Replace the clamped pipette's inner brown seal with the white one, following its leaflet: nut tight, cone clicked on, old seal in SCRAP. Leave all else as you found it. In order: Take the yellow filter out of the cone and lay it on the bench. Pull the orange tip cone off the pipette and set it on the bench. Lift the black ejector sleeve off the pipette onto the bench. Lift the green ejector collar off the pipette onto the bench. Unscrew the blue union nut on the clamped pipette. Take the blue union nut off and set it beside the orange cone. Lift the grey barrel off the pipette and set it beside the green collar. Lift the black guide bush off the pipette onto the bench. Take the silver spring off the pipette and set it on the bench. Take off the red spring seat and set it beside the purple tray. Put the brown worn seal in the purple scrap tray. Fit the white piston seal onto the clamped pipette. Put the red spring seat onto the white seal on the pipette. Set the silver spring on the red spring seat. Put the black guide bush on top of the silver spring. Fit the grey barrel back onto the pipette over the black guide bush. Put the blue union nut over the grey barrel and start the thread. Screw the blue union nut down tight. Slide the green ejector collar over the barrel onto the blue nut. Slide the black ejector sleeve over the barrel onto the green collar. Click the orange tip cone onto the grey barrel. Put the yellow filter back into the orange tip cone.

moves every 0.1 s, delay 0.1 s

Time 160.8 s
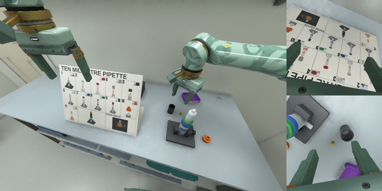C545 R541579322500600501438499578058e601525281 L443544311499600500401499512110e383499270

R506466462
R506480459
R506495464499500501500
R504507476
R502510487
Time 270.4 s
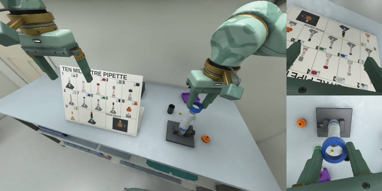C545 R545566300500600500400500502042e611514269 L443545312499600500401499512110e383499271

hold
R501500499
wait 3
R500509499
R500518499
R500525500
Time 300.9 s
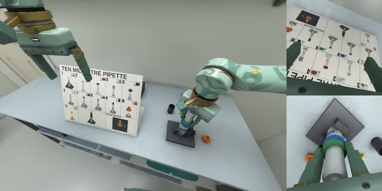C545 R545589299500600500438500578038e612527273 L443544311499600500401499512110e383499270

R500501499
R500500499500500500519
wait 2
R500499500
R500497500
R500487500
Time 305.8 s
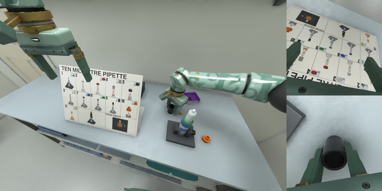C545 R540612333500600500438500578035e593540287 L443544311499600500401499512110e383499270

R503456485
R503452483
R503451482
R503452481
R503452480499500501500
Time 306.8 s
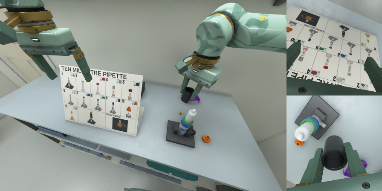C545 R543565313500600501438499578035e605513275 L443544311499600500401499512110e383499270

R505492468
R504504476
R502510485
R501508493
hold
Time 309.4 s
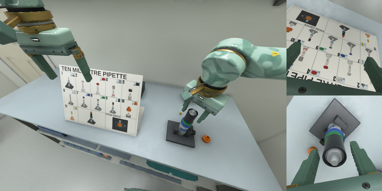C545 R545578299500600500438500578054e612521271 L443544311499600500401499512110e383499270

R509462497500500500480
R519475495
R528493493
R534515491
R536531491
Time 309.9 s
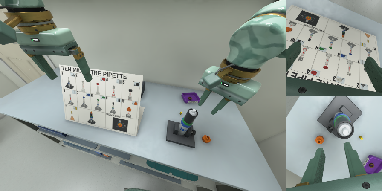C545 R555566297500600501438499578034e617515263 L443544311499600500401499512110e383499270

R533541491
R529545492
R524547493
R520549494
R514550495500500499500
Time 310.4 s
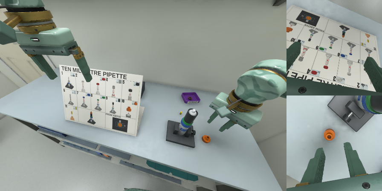C545 R571591293500600500438500578034e628529250 L443544311499600500401499512110e383499270

R509547497
R505536498
R502524499
R500511499
R500503500
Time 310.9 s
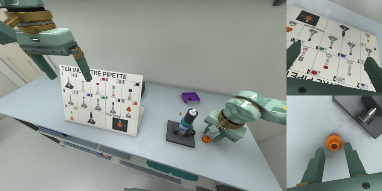C545 R574611292500600500438500578034e630538249 L443544311499600500401499512110e383499270

hold
hold
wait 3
R499498500
hold
hold
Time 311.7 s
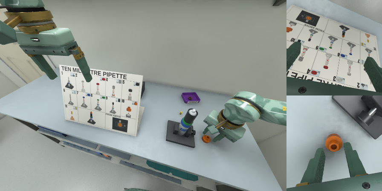C545 R574610292500600500438500578034e630538249 L443544311499600500401499512110e383499270

hold
R501509499
R501516499
R500514499
R500509499
hold
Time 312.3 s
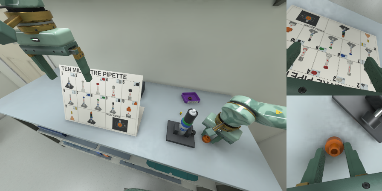C545 R574615292500600500438500578034e629540249 L443544311499600500401499512110e383499270

hold
R500500499500500500466
hold
hold
hold
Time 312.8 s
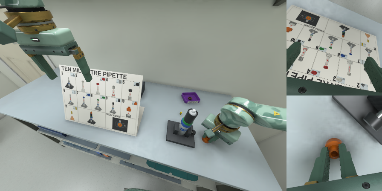C545 R574616292500600500438500578017e629541249 L443544311499600500401499512110e383499270

R500499500
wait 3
R498489500
R495477501
R491465502
R487457503
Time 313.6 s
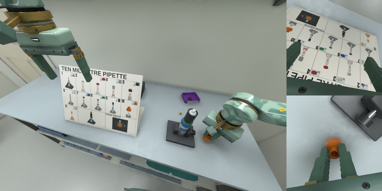C545 R573610292500600500438500578017e629539249 L443544311499600500401499512110e383499270

R485453504
R484452504
R483452504
R483452504e489474512
R482453505e486473512
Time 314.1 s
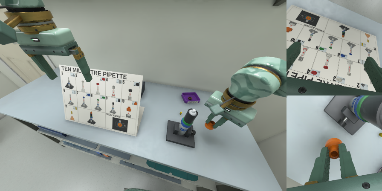C545 R565584294501600500438500578017e626528254 L443544311499600500401499512110e383499270

R480454505
R478457505
R475463506500500501500
R472478507
R472493506
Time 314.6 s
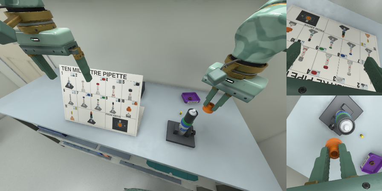C545 R553562297500600500438500578017e617515262 L443544311499600500401499512110e383499270

R479504505
R488510503
R496508500
R499502499
hold
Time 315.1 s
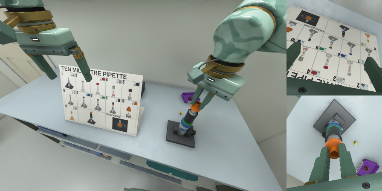C545 R545564299500600500437500578017e611514269 L443544311499600500401499512110e383499270

hold
R500507500
R500513499
R501512499
R501508500
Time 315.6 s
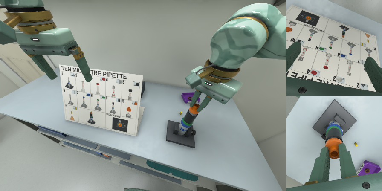C545 R545567299500600500438500578017e611516270 L443544311499600500401499512110e383499270

R500504499
hold
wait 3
R500503499
R500506499
R500508500
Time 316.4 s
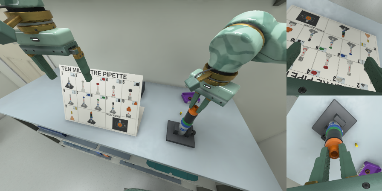C545 R545569299500600500438500578017e611517270 L443544311499600500401499512110e383499270

R500510500
hold
R500510500
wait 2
R500506500
R500502500
R500499500
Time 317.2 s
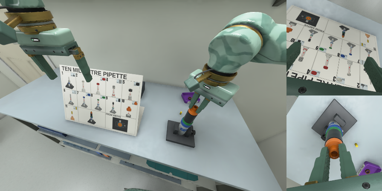C545 R545569299500600501438500578017e611517270 L443544311499600500401499512110e383499271

R500496500
R500496499
hold
hold
hold
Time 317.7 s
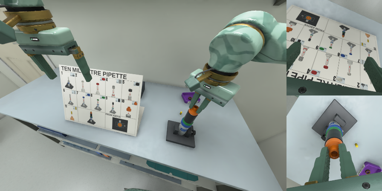C545 R545569299500600500438500578017e611517270 L443544311499600500401499512110e383499270

R500497500
R500499500500500500517
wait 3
R500499499
R500490499
R501481502500500500494
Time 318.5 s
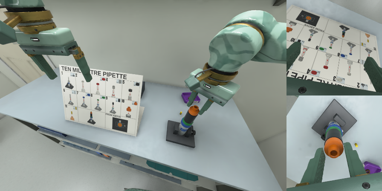C545 R545569299500600500438500578034e611517270 L443544311499600500401499512110e383499270

R503481511
R506488521
R508504527
R509520528
R508534526
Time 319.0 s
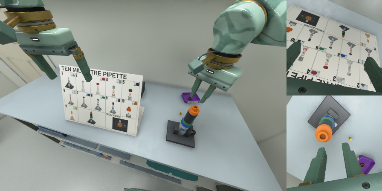C545 R547563307500600500438500578028e610514270 L443544311499600500401499512110e383499270

R508543523
R507547521501500499500
R506548519
R505549517
R505549516
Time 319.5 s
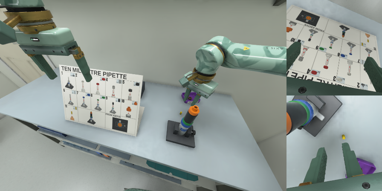C545 R551585320500600499438501578028e608525276 L443544311499600500401499512110e383499270

R505548515
R505544514
R504534510
R502523506
R500511503
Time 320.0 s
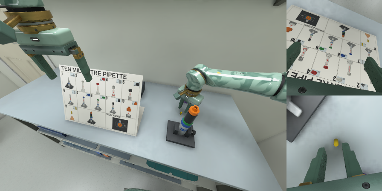C545 R554609329500600499438500578028e605538280 L443544311499600500401499512110e383499270

R500503500
hold
hold
R500506500
R500513500
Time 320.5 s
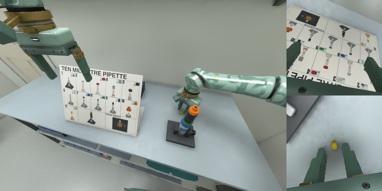C545 R554612329500600500438500578028e605540280 L443544311499600500401499512110e383499270

R500512499
R500507499
hold
hold
R500499500500500500472
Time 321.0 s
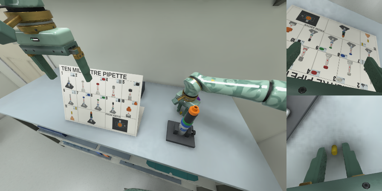C545 R554617329500600500438500578028e604543281 L443544311499600500401499512110e383499270

hold
hold
R500500499
hold
hold
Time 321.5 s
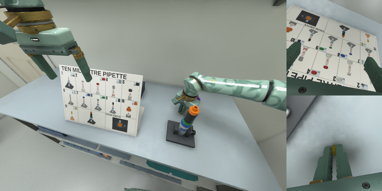C545 R554617329500600500438500578008e604543281 L443544311499600500401499512110e383499270

hold
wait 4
R499488497
R498473494
R497458489
R495450485
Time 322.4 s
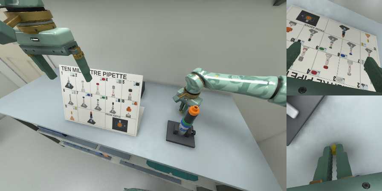C545 R554609327500600500438500578008e605539280 L443544311499600500401499512110e383499270

R495446483
R494446482
R494446481
R494447480
R493447478
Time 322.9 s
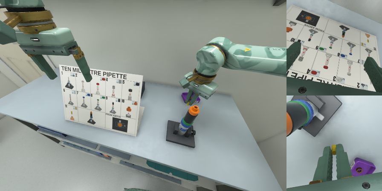C545 R551580318500600501438499578008e609524275 L443544311499600500401499512110e383499270

R492450475
R491462472
R491475470
R492489472
R493499478499500501500
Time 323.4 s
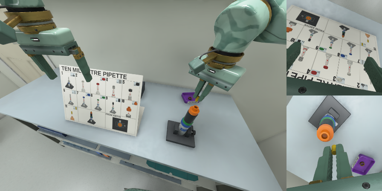C545 R546560304501600501437500578008e610512269 L443544311499600500401499512110e383499270

R496502487
hold
hold
hold
R500506500
R500512500
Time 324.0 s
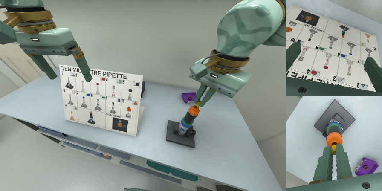C545 R545561299500600500437500578008e611512269 L443544311499600500401499512110e383499270

R500512500
R500508499
R500504499
hold
hold
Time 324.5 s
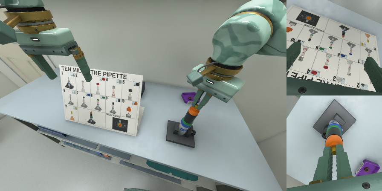C545 R545565299500600500437500578008e611515269 L443544311499600500401499512110e383499271

R500502500500500500519
hold
hold
R500499499
R500497499
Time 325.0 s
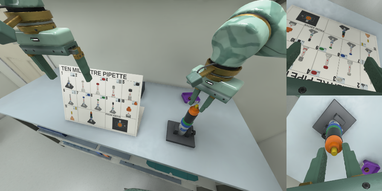C545 R545566299500600500438500578027e611515269 L443544311499600500401499512110e383499270

R500486498
R501473495500500500540
R502464484500500500540
R504462473500500500522
R505473472
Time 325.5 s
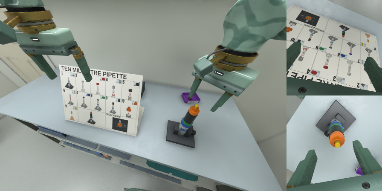C545 R546556296500600500437500578067e611510266 L443544311499600500401499512110e383499270

R504487478
R502496488
R500499496
hold
hold
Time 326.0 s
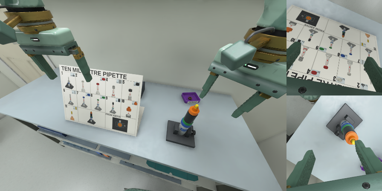C545 R547548287500600501437500578069e614507261 L443544311499600500401499512110e383499270

hold
hold
hold
hold
hold
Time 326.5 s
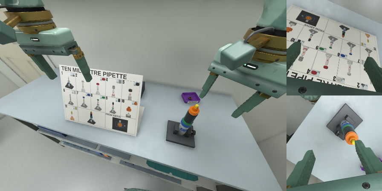C545 R547548287500600500437500578069e614507261 L443544311499600500401499512110e383499270

hold
hold
hold
hold
hold
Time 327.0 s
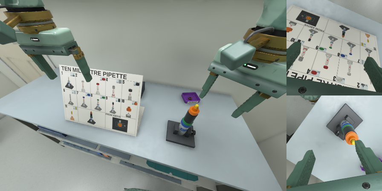C545 R547548287500600500437500578069e614507261 L443544311499600500401499512110e383499270

done
